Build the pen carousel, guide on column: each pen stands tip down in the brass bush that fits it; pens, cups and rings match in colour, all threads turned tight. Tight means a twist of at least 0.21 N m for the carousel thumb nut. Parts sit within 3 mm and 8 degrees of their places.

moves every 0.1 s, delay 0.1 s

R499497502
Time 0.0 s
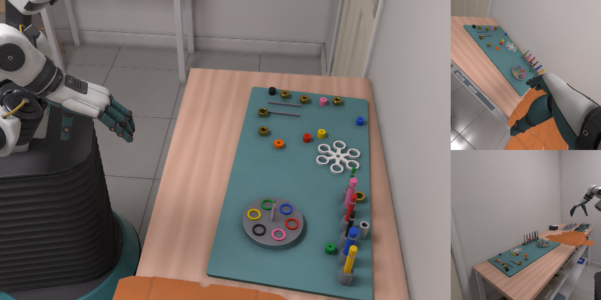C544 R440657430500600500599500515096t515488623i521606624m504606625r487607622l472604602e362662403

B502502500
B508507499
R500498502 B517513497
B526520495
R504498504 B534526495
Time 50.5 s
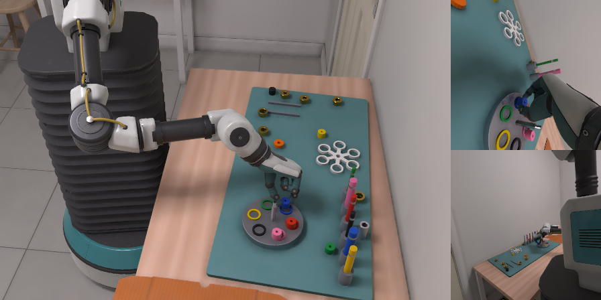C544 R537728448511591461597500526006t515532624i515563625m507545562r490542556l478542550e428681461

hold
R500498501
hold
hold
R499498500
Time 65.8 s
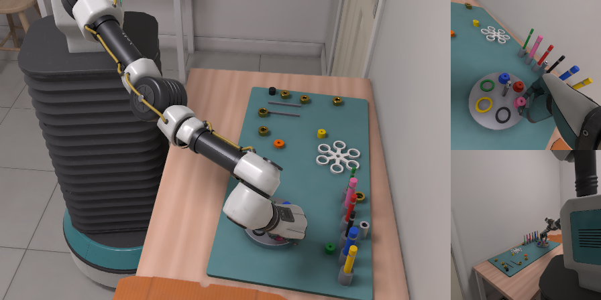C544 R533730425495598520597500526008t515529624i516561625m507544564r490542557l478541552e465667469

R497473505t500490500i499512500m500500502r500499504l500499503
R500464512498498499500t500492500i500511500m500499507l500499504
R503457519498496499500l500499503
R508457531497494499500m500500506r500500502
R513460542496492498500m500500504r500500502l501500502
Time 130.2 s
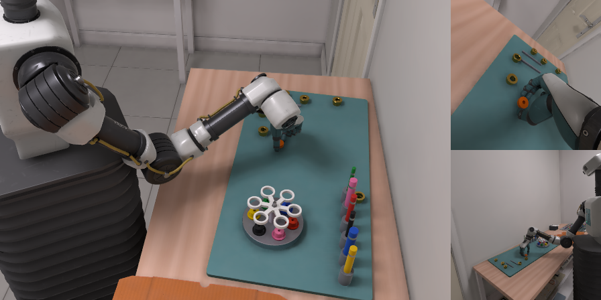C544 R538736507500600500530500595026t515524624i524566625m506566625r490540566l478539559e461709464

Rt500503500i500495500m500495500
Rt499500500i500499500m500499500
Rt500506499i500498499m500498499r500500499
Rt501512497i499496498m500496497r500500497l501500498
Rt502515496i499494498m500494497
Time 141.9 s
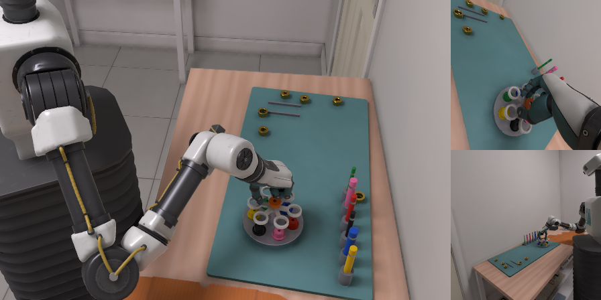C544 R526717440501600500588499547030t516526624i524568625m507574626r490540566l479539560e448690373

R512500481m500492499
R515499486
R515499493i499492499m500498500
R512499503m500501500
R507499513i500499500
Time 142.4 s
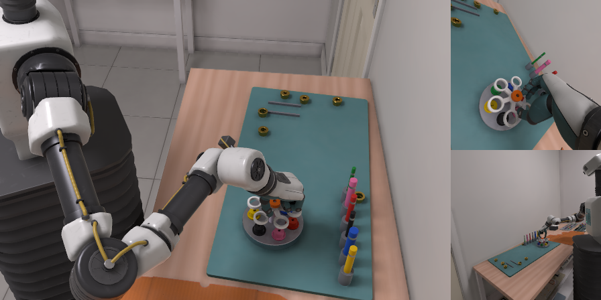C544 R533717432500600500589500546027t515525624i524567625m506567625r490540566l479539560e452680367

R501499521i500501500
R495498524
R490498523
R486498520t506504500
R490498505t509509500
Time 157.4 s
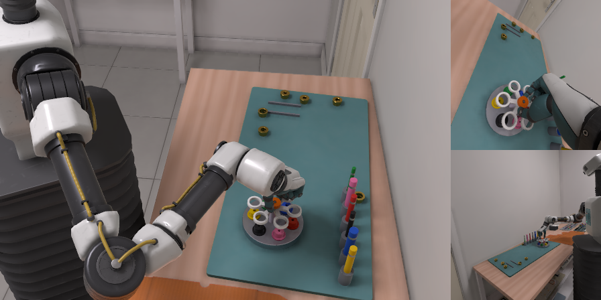C544 R529718438500600500555500583012t515527625i515566627m506543574r490540566l479539560e455675367

Rt504532486i506468485m500500497
Rm500500497r500500497l501501497
Rt504533486i506467485m500500497r500500497
Rm500500497l500500498
Rm500500497r500500497l500500498
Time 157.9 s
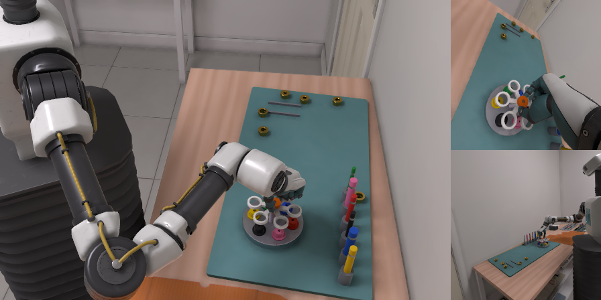C544 R530718438500600500555500583009t514529624i515565625m506544569r490540561l479540556e455676367

hold
Rt505533486m500500497r500501497l500501498
R499498502500504500500
R498498502500512499500m500500497l500501498
R498498502500519499500m500501498r500501499
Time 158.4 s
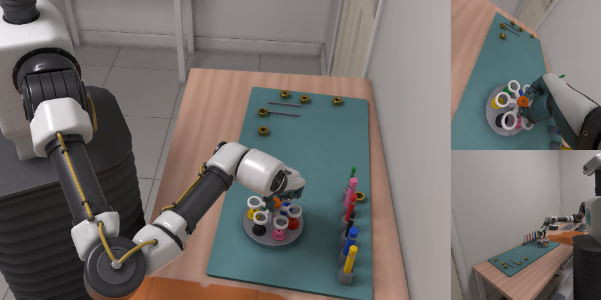C544 R530718438500600500560500580010t513529624i515564625m506544565r490541557l478541552e455676366

R498498502500522500500
R499498502500522500500
R499498501500522500500t509532486m500501499r499501499l500501499
R500498501500522500500
R500498501500523500500
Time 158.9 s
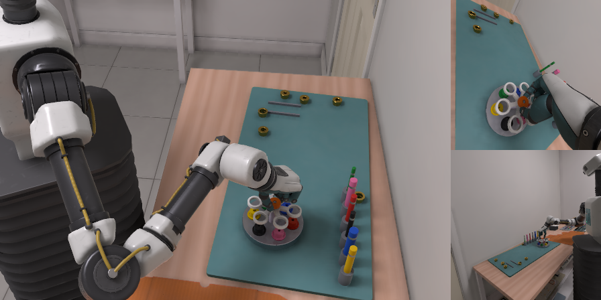C544 R529718438500600500584500554010t511530624i515565625m507545563r490542556l478542551e450688372

R499498502500523500500
R499498502499523500500t510533486i506468485
R499498502499518500500
R499498501499511500500
hold
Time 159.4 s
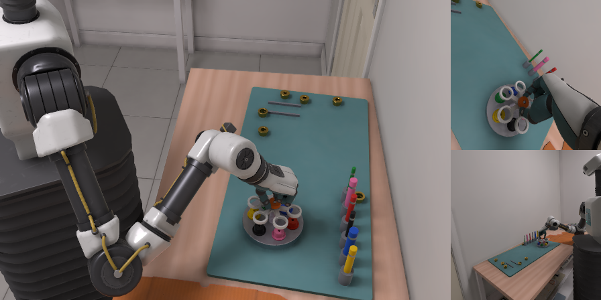C544 R529718438500600500597500525010t511529624i516564625m507545562r490543556l478542551e448706390

Rt512533486
hold
R500498501500501500500
R500498501500507500500
R500498501500514499500
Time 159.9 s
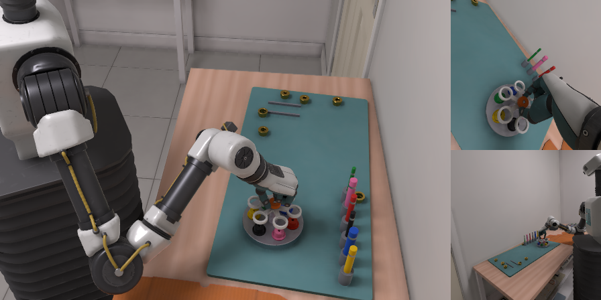C544 R529718438500600500597500523011t512529624i516564625m507545562r490543556l478542551e448708392

R500498501500518499500
R500498501500519500500t511534485
R500498501500520500500
R500498501500520500500
R500498501499520500500
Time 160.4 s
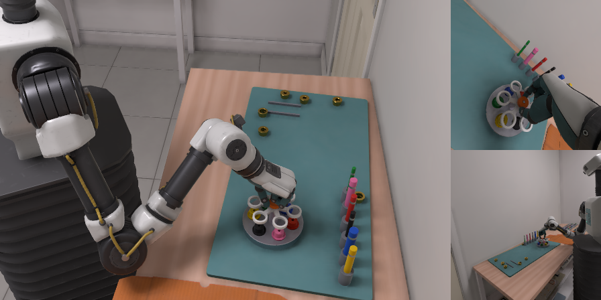C544 R529718438501600501600500492010t511529624i516564625m507545562r490543556l478542551e447718413

R500498501499519500500t514534485i505469486
R500498501499520500500
R500498501500519500500
R499498501500513500500
hold
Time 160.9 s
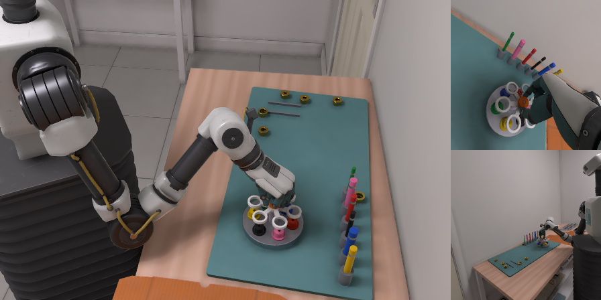C544 R529718438500600500594500465010t510529624i516564625m507545562r490543556l478542551e447720429

Rt516534485
hold
hold
R500498501500503500500t517535484i505470486
R500498500500507500500
R500498500500511500500
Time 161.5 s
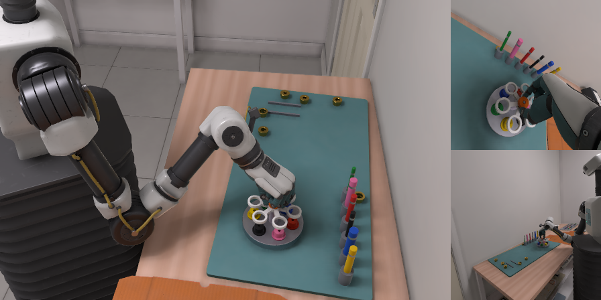C544 R529718438500600500592500461010t511529624i516564625m507545562r490543556l478542551e448720430

R500498501500513500500
R500498501500510500500
R500498501499506500500t518535484
hold
R500498501500502499500
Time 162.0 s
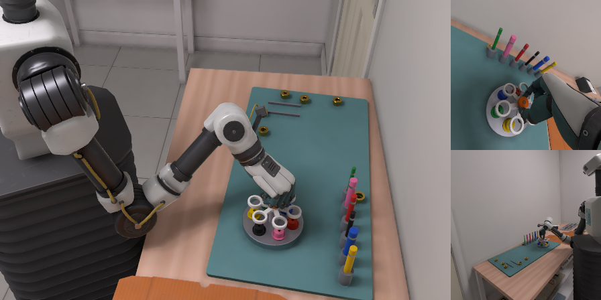C544 R529718438500600500587500451011t511529624i516564625m507545562r490543556l478542551e448720435

hold
hold
R499498501500500500500
hold
hold
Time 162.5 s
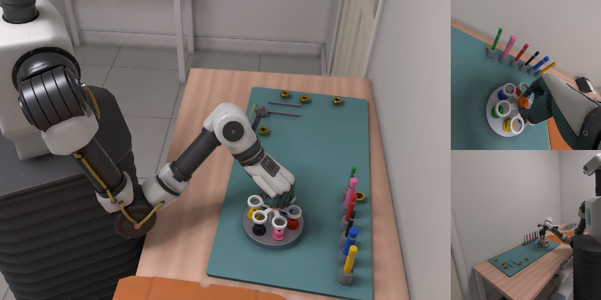C544 R529718438500600500587500452011t512529624i516564625m507545562r490543556l478542551e448720435

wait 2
Rt511519495i502484495
Rt499500500i500499500
R500497501t500498500i500502500
R499496501t500497500i499504500
R499495500t503491500i500509500m500499503r500499502l500499501
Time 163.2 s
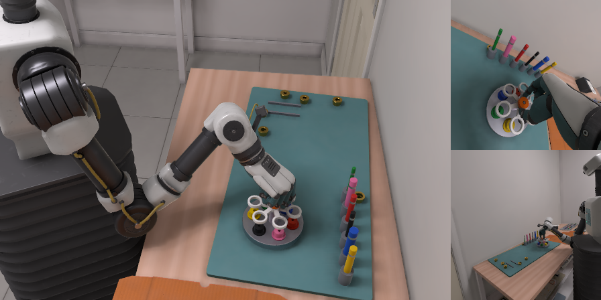C544 R530718438500600500587500451015t511525624i516566625m507545562r490543556l478542551e448720435

R499495500t504491500i499509500m500499506r501497503l501497503
R499493500t503495500i499504500r500499506l500499504
R499491501t502500500m500500506r500499504l501498504
R499490501m500500505l501499505
R499493501m500499505r500500502
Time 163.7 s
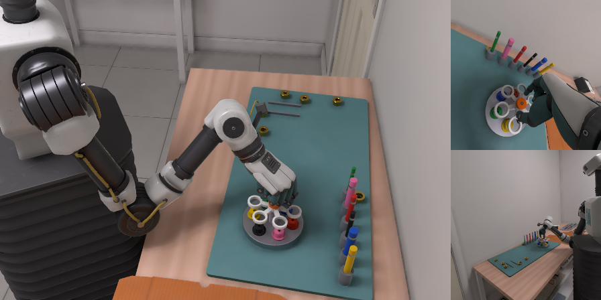C544 R530715438501600500587500450025t515519624i515573625m507544571r490540562l479539556e450719435

Rt500501500r500500502
Rr500500502l500500502
R499498501r500500502
Rr500500502
hold
R498493501t500503500i500497500
R498483501500499500500t501507499i501493499m500500498r500500499l500501498
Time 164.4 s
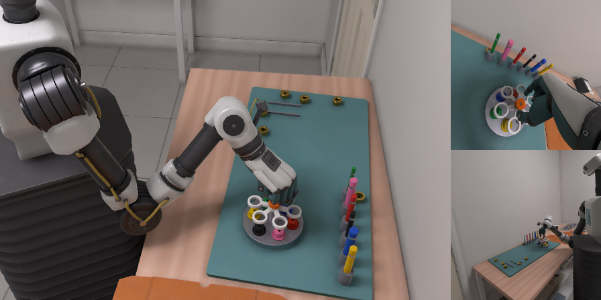C544 R529714438500600500587500451023t515520624i515573625m507543574r490540566l479539560e451719436

R499475500503497498500t500503500i500498500m500501500r500500501l501500500
R499473499508493496500t500499500i499502500m500500501r500500501
R499476498511490495500l500500501
R498479498511489495500
R498483499509491496500
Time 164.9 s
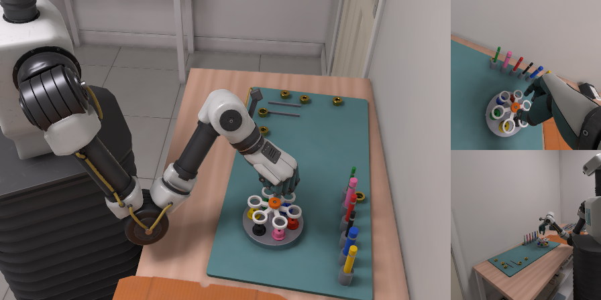C544 R530703438505599512592500461021t515522624i515572625m507543574r490540566l479539560e456716421

R498487501507494498500
R498492502504496499500
R498495502
hold
R499498502501500500500
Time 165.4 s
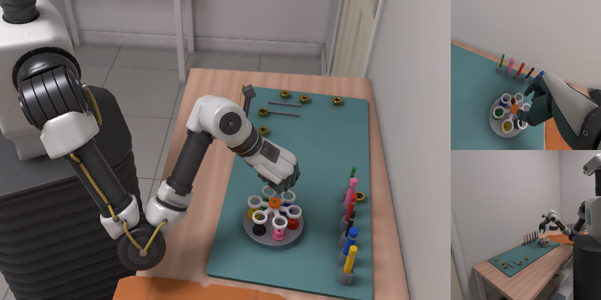C544 R529700438507598519594500467021t515522624i515572625m507543574r490540566l478539560e457712407

hold
hold
hold
B501505498
B504513493
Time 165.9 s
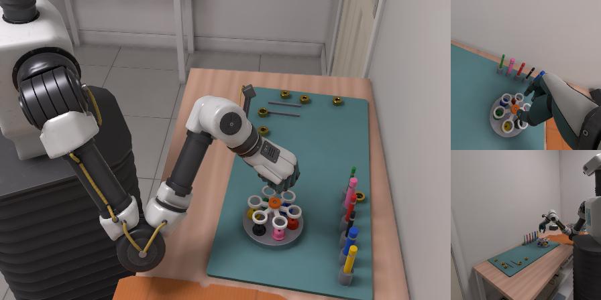C544 R529700438507598520594500466021t515522624i515572625m507543574r490540566l478539560e457711407

B507524488
B510534483
B513542479
B515549475
B517556472
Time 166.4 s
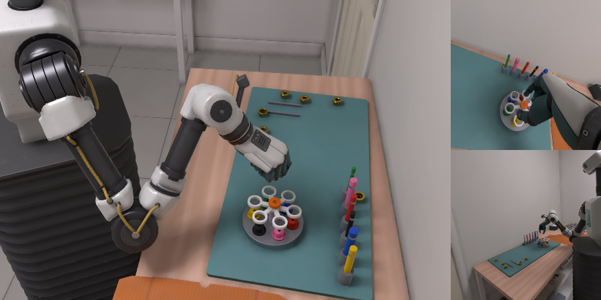C544 R524700449508598519592500460021t515522624i515572625m507543574r490540566l478539560e451712424

B519561469
B521564468
B521566467
B522568466
B521566466
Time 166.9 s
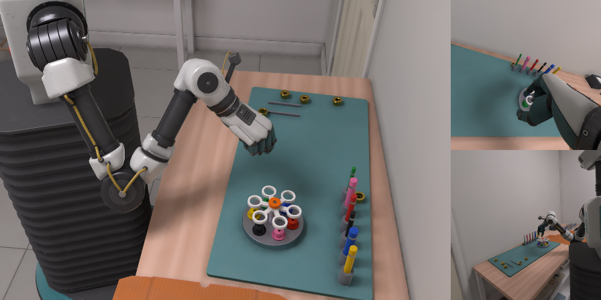C544 R518700470510598518586500450021t515522624i515572625m507543574r490540566l478539560e442711452

B520563467
B519561469
B518556472
B516549475
B513541479
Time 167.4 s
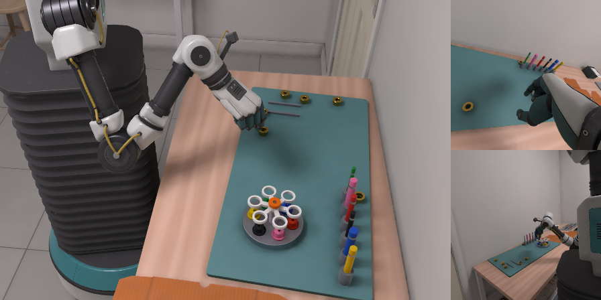C544 R515700489512598516581500441021t515522624i515572625m507543574r490540566l478539560e437711479

B510534483
B507524488
B504514492
B501506497
hold
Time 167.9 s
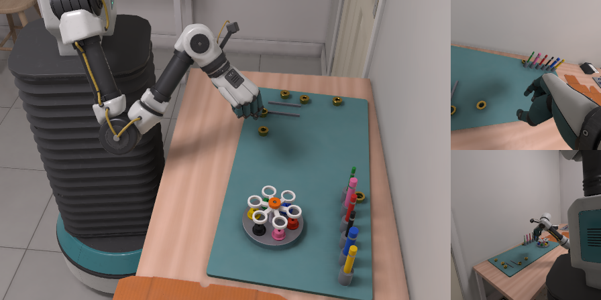C544 R515700496513598516578500437021t515522624i515572625m507543574r490540566l478539560e435711489

B500501500
B501502499
B502503498
B502504498
B501506497
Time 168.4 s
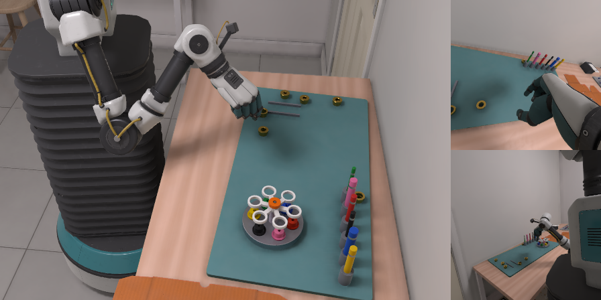C544 R515700497513598516578500437021t515522624i515572625m507543574r490540566l478539560e436711491

B501507497
R499498501 B502507497
B502507496
B502508496
B503508496
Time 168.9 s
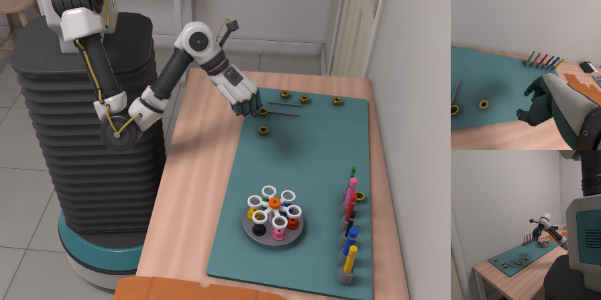C544 R514700499513598516577500436021t515522624i515572625m507543574r490540566l478539560e435711494

B503509495
B503510495
B503510495
B503510495
B503510495
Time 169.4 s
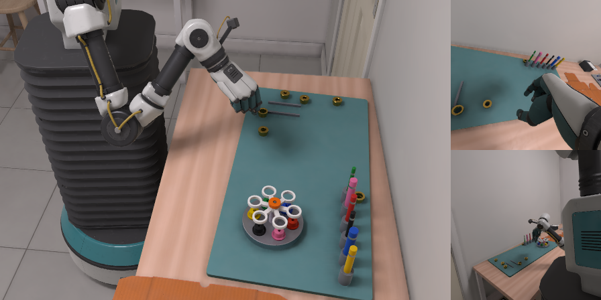C544 R514700502513598516576500435021t515522624i515572625m507543574r490540566l478539560e435711499

B503511495
B503511494
B503511494
B503511495
B503510495
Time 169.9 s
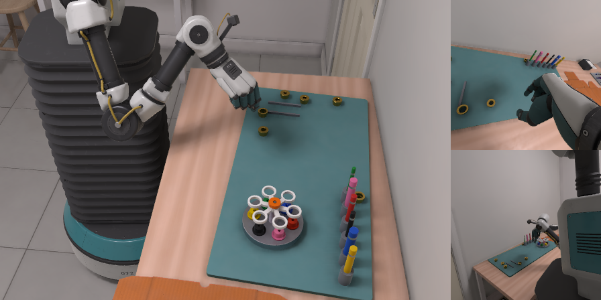C544 R514700506514598515574500433021t515522624i515572625m507543574r490540566l478539560e435711504

B503510495
B503510495
B503509495
B503509495
B502508496
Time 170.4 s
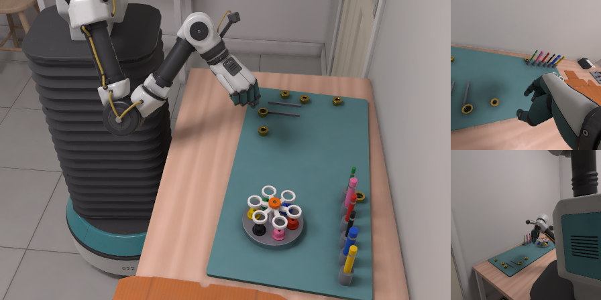C544 R514700509514598515573500432021t515522624i515572625m507543574r490540566l478539560e435711508

B502508496
B502507497
B502506497
B501505497
B501505497
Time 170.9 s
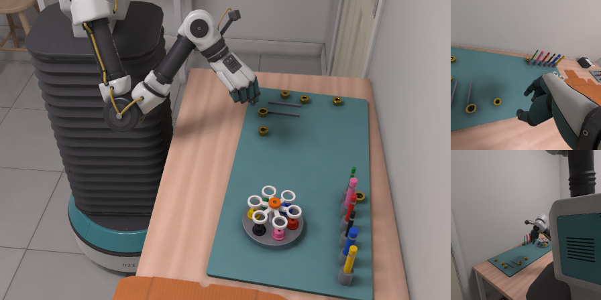C544 R514700511514598515572500431021t515522624i515572625m507543574r490540566l478539560e435711511

B501504498
B501503499
hold
hold
hold
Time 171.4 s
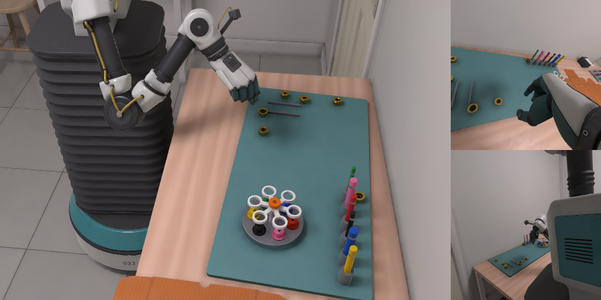C544 R514700512514598515572500431021t515522624i515572625m507543574r490540566l478539560e435711513

hold
hold
hold
hold
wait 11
R505506504498501501500t500494500i500506500
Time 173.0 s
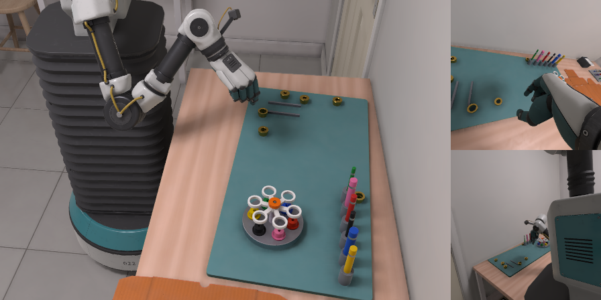C544 R514700512514598515572500431021t515522624i515572625m507543574r490540566l478539560e435711513

R511515508497503503500
R518527514495505505500
R522534516493506507500t500498500
R523539517492506507500
R522539516492506507500
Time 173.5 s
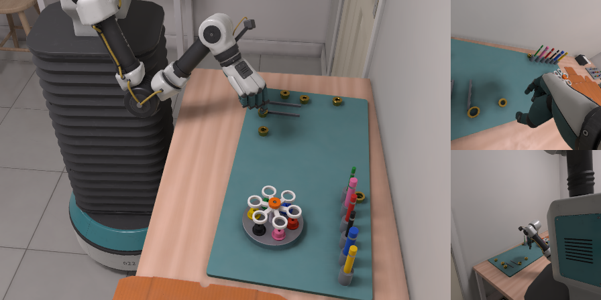C544 R523715517505600505566500425030t515516624i515578625m507543574r490540566l478539560e445718543

R518536513494505506500
R513530509496504504500
R507523505
R503517503499501501500
R500509502
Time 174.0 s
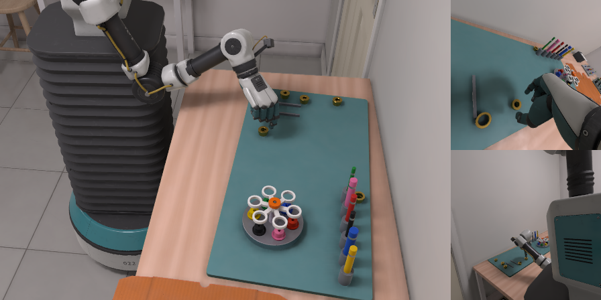C544 R528728520499600500562501422030t515516624i515578625m507543574r490540566l478539560e445719554

hold
hold
hold
R500505501t500505500i500495500
R500512501
R499515501t500505500i500495500
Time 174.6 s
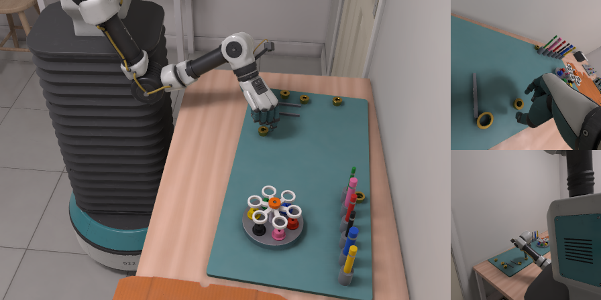C544 R528731520500600500563500422025t515519624i515574625m507543574r490540566l478539560e444719554

R499511500t500504500i500495500
R499506500t500504500i500495500
R500503501i500495500
Rt500504500i500495500
Rt500504500i500495500
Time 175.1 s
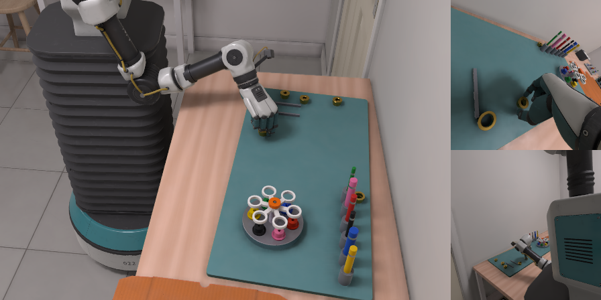C544 R528735520500600500563500422017t515524624i515568625m507543574r490540566l478539560e442720554

Rt500504500i500495500
Rt500501500i500497500
Rt500506499i501492498m500500498r500500498l500500499
Rt501512497i502487496m500500497r500500497l501500497
Rt501514496i502486495m500500497r500500497
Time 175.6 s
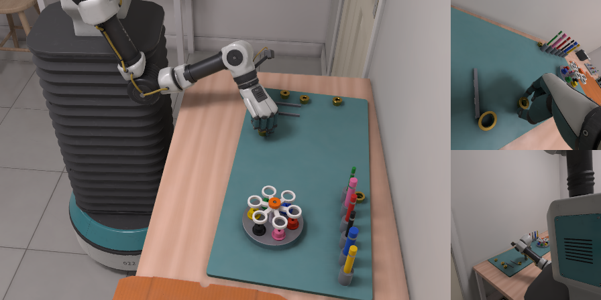C544 R528735520500600500563500422013t515526624i515564625m507543573r490540565l479539559e442720554

Rt501516496i502486496m500500497r500500497l501501497
Rm500500497r500500497
R499491500m500500497r500500497l500500498
R498479499m500500497r500500497l500500498
R498464491499501499500
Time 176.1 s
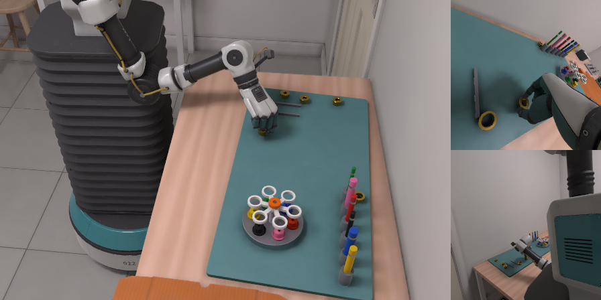C544 R528734520499600500562501422012t515527624i515565625m507543568r490540560l479540555e443720554

R497454480m500500497r500501497l500501498
R495455466500502500500
R494462454500502500500m500500497l500501498
R493473445500503500500
R493481441500503500500m500501498r500501499
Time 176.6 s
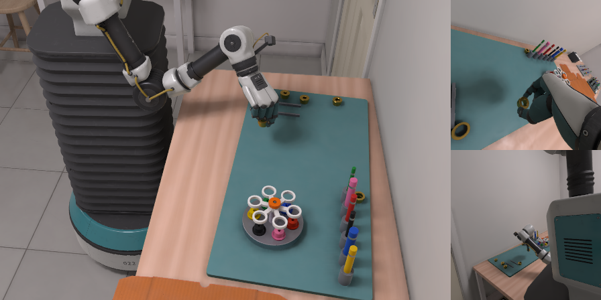C544 R527716505500600500560500420012t515527624i515565625m507543564r490541557l478541552e448715532

R492487440500503500500
R492492439500503500500
R492496439499503500500m500501500r499501499l500501499
R492497439499503500500
R493498439500503500500
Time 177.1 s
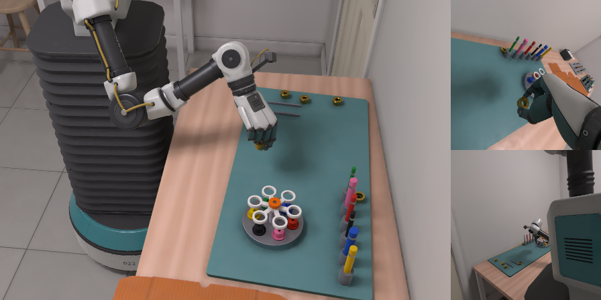C544 R523712476500600500556500417013t515527624i515565625m507545563r490542556l478542551e436700498

R493499438500503499500
R493500442
R493501448499502499500
R495503460499502500500
R497507474
